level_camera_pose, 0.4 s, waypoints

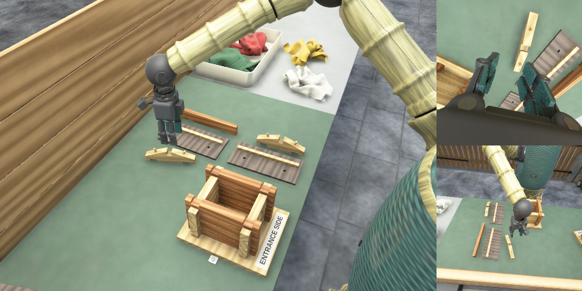R -155 712 776, 1 100 -1, 19 1 98, 47. Base. Camera 880, -1 70 71, 100 1 0
R461678444501600499519501598047 B500500500

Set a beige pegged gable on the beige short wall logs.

R455697455500600499512500599047
